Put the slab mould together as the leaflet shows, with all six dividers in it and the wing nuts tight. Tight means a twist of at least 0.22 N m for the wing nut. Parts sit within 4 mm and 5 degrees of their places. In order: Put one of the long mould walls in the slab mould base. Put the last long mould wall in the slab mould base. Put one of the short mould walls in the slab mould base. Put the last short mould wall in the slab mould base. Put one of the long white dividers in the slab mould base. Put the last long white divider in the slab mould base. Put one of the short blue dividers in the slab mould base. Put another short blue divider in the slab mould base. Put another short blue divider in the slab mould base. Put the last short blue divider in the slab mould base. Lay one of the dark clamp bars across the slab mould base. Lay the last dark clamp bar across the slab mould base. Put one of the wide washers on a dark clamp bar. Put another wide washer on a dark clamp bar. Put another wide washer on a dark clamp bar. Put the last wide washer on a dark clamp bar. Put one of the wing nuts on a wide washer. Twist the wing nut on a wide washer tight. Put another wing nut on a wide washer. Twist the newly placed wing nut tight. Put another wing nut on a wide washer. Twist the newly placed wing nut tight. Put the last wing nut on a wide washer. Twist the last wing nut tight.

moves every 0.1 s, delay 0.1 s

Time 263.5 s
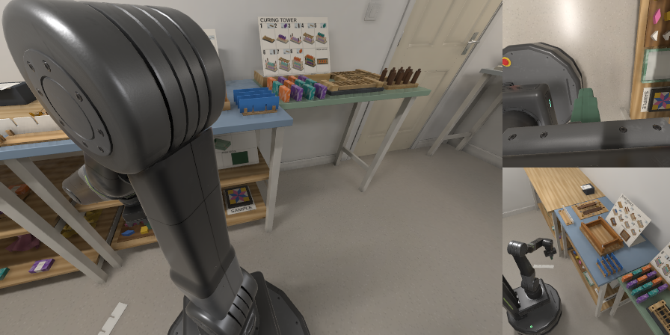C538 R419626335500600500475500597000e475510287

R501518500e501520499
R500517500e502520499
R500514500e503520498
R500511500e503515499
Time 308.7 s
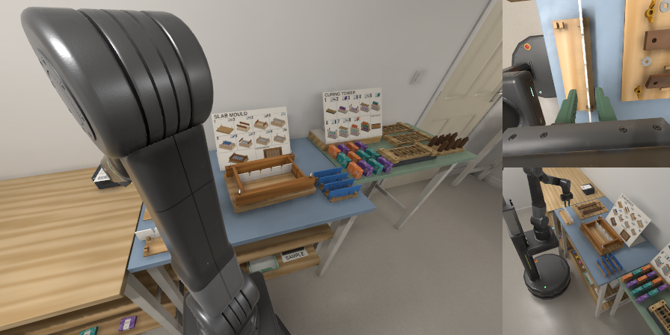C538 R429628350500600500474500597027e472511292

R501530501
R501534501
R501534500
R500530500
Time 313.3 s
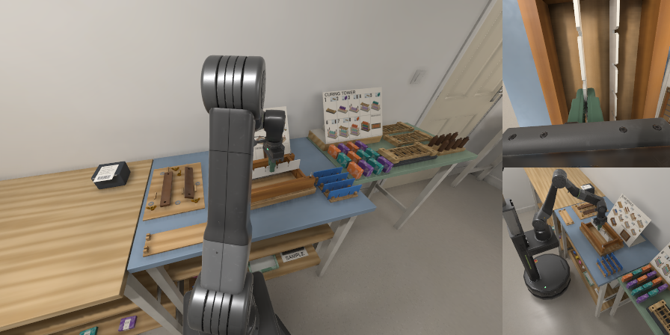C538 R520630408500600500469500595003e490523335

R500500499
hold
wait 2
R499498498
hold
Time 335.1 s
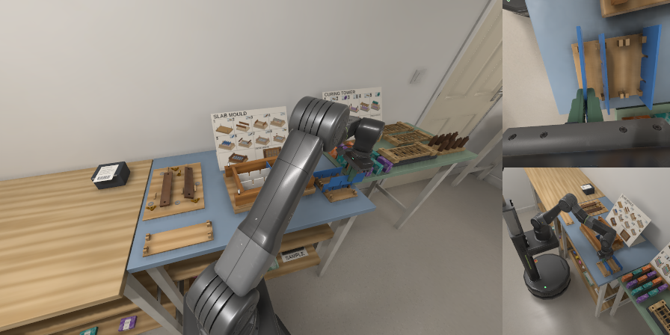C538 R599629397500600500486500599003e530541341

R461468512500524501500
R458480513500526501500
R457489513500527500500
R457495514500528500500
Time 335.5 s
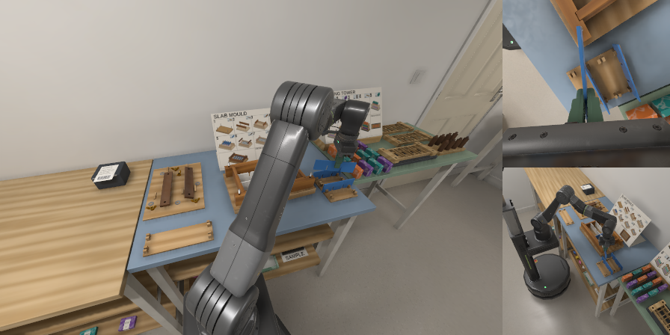C538 R584620402500600500519500598003e521535340

R457498513500528501500
R457500513500527501500
R457500513500527500500
R457500513500528500500
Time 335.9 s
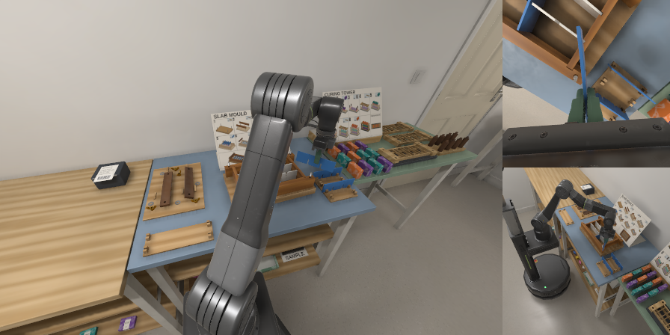C538 R565619409500600500558500581003e512531340

R457501513500528501500
R457505513500527501500
R459509513500526500500
R466515510500522500500
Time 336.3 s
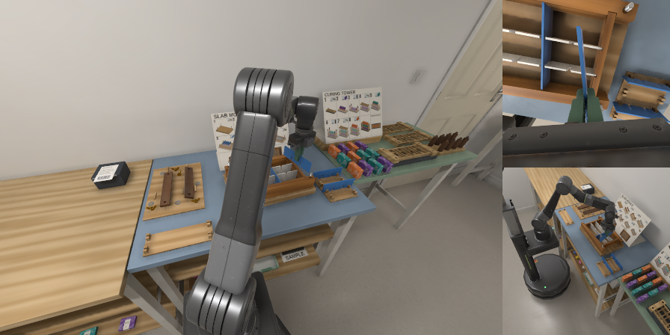C538 R546621415500600500587500550003e503529341

R474519507501516500500
R485518503501509500500
R494512500500504500500
R499506499
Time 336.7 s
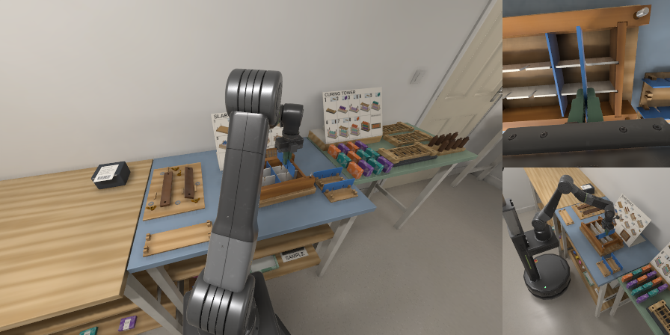C538 R537629418500600500595500531003e499530344

hold
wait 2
R499500499
R499501500
R499503500
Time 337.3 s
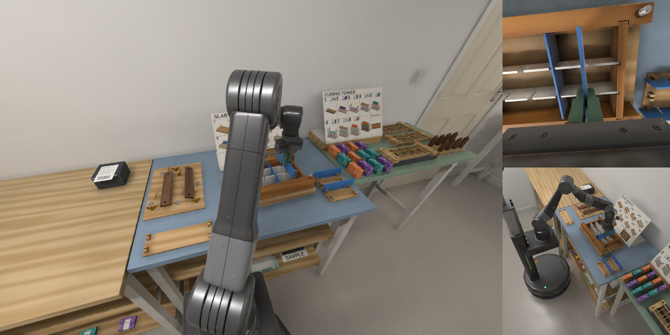C538 R537630418500600500595500530003e499531345

R499504499
R499504498
R499504499
R499504499
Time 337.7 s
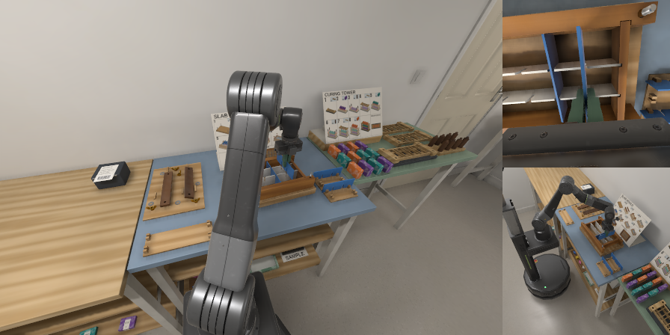C538 R537633419500600500595500531003e499531346

R499505499
R499505498
R499504498
R500504499
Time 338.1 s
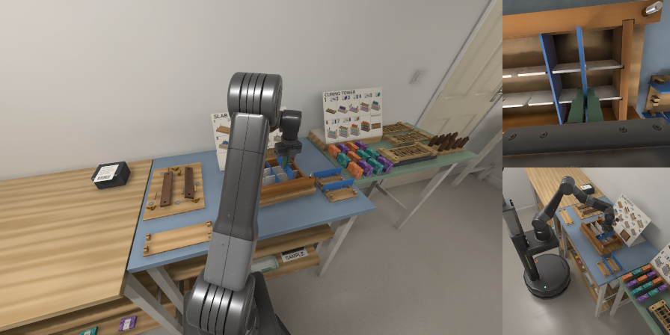C538 R537635418500600500595500531003e499532346

R500504499
R499505499
R499505499
R499504499
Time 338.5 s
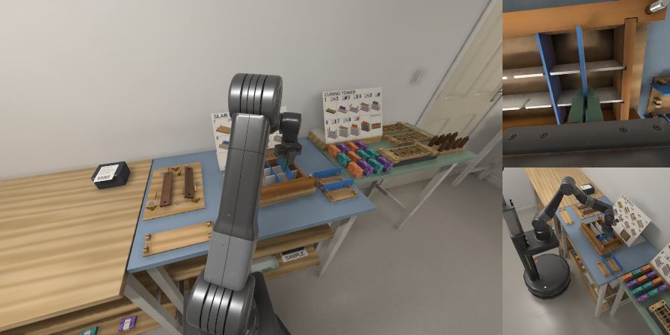C538 R537637418500600500595500531003e499533347

R500504499
R500504499
R499504499
R499504499
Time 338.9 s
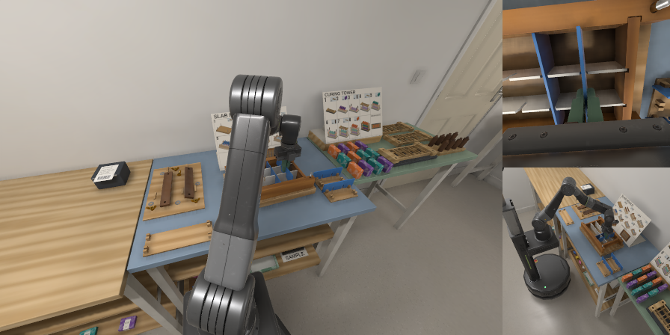C538 R537640419500600500595500531003e500534348

R499505498
R499505498
R499505499
R499505499
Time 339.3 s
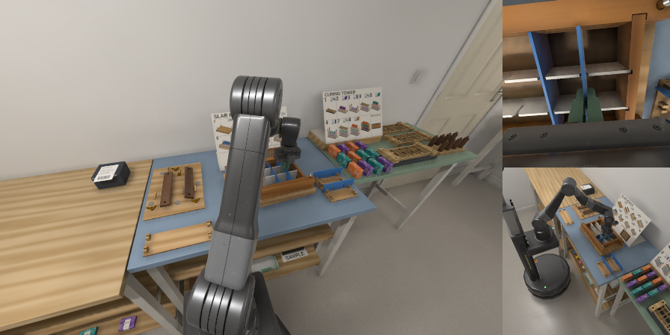C538 R537642418500600500595500531003e500534349

R500504499
R500504499
R499504499
R499502499
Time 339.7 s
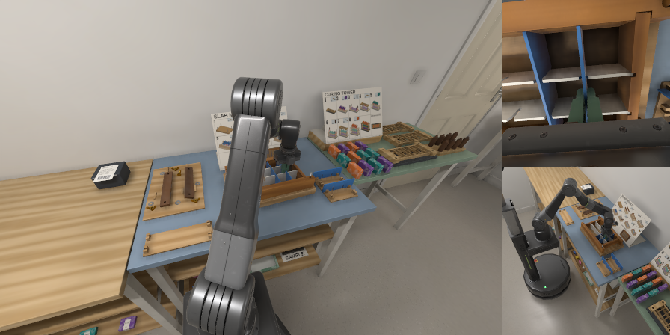C538 R537645419500600500595500531003e500535350

R499499499
hold
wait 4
R499499499500500500521
hold
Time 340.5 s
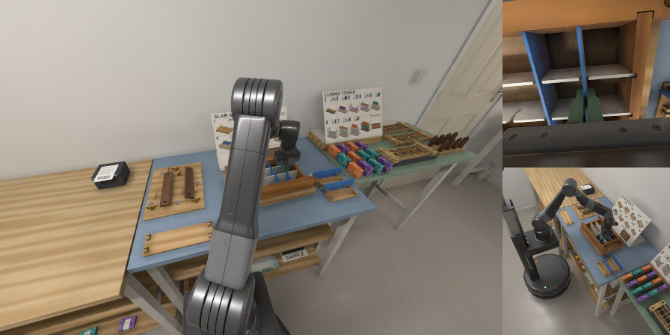C538 R537645419500600500595500530003e500535350

hold
hold
hold
hold
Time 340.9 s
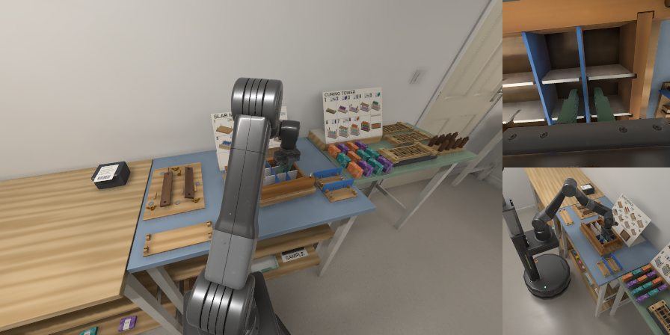C538 R537645419500600500595500530024e500535350

R500497498
R500490499
R501481499500499500500
R504471498500496500500
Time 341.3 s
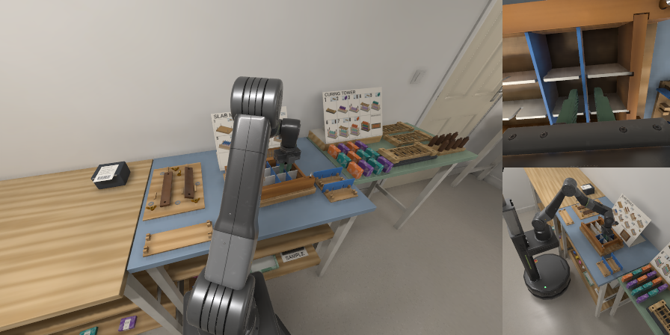C538 R537642419500600500595500531024e500535350

R511466496500492500500
R524471494500484500500
R536482492500476500500
R540490492500473500500
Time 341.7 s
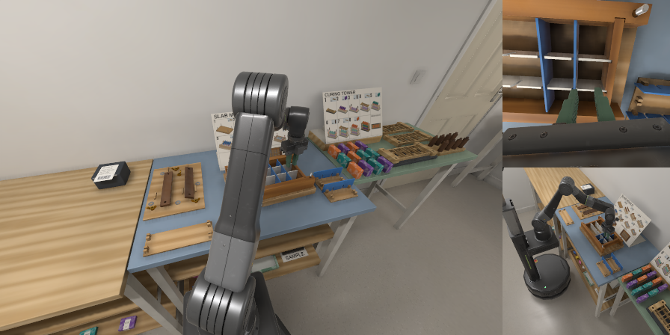C538 R545630417500600500588500548024e502532345

R540494491500473500500
R540497491500472500500
R540499491501472499500
R540499491501473499500
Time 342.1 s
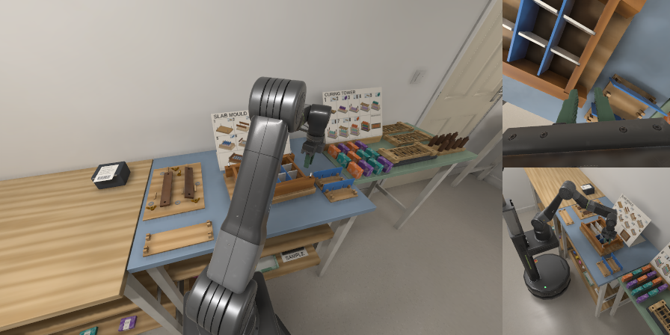C538 R563628414499600500560501580024e510534345

R540499491500473500500
R540499492500472500500
R540501492500472499500
R539502491500473499500
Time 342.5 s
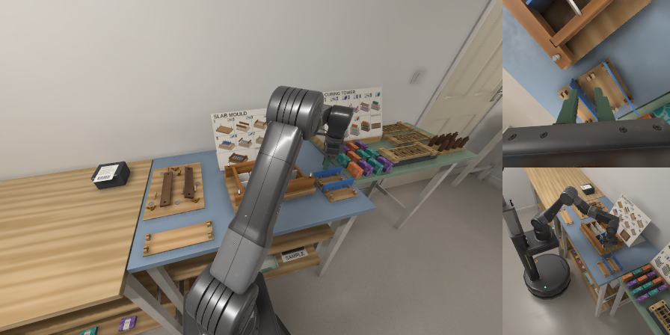C538 R581628410499600500521500598024e520539346

R538503491500474499500
R534507492500477500500
R527510494501481500500
R517511496501487499500
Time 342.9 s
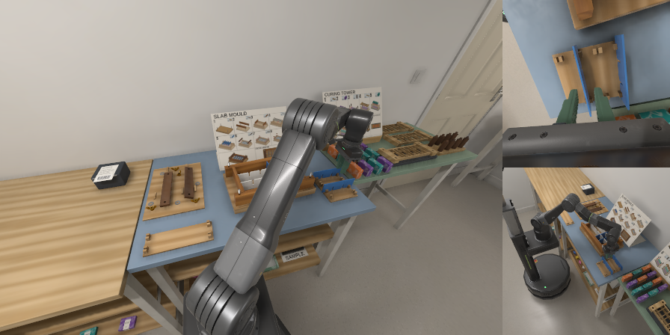C538 R599632407499600500481500598024e531548348

R508510497500493499500
R503506498
hold
hold
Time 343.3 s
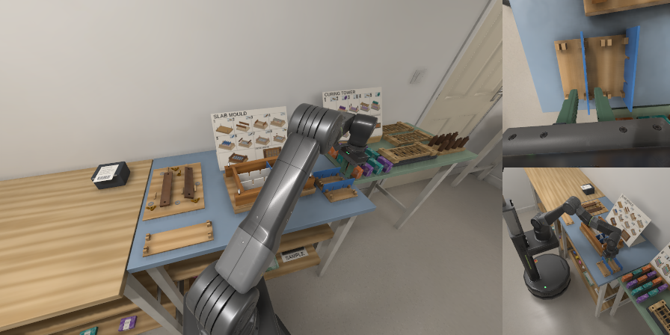C538 R601635406500600500474500597024e533549348

R499500499
R499506499
R499513499
R499520499
R499525499
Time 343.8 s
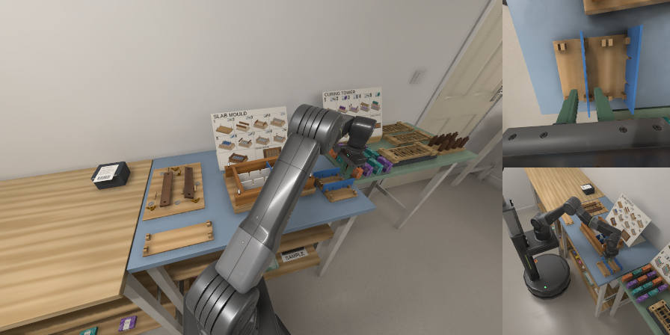C538 R601638406500600500475500597024e534550349

R499526499
R499523499
R499516499
R499510499
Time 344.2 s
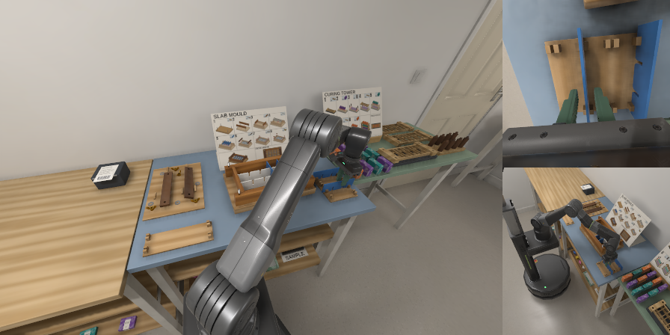C538 R601649406500600500475500597024e535554351

R500504499
hold
R499499498
R499499499500500500476
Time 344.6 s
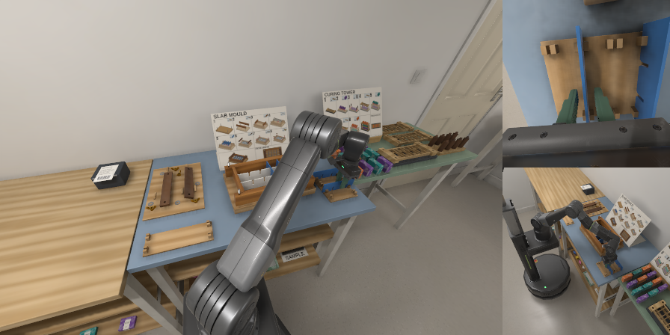C538 R601652406500600500475500597024e536555352

hold
hold
hold
hold
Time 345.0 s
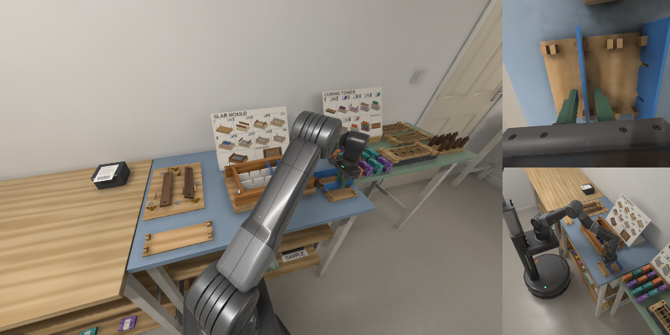C538 R601652406500600500475500597016e536555352

hold
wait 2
R499490498
R499479498
R497467499501501500500
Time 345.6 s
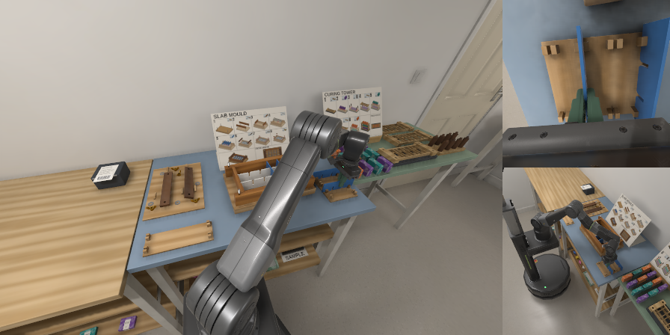C538 R601651406500600500475500597003e536555351

R493459499500503500500
R484452500500507500500
R473452500500513500500
R461459500500519500500
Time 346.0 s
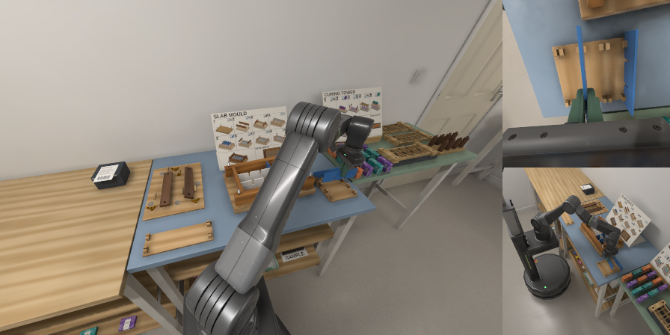C538 R598634406500600500480500598003e531547348

R451470501500523501500
R445481501500525501500
R443489501500527500500
R442495501500528500500
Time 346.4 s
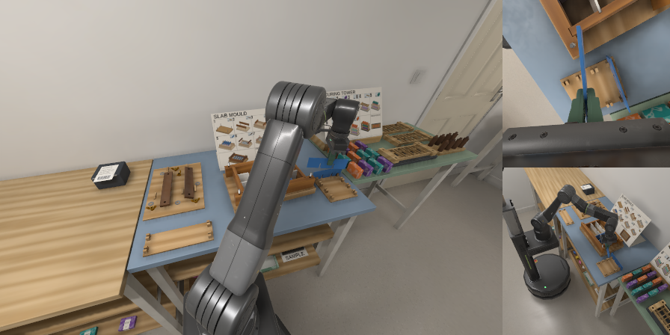C538 R578620407500600501514499599003e517534342

R441498501500528501500
R441499501500528501500
R442499501500528501500
R442500501500528501500
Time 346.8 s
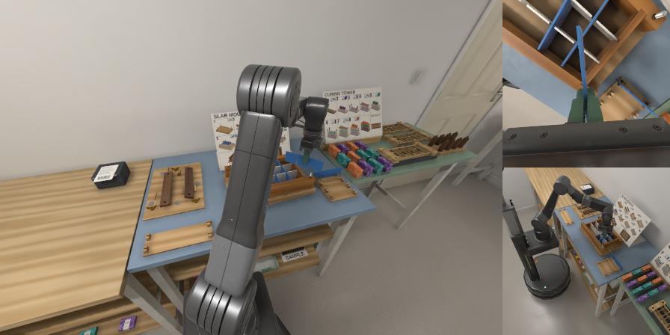C538 R549619408500600500558499581003e500525335

R441502501500528501500
R442505501500527500500
R445509501500526500500
R455515501500522501500
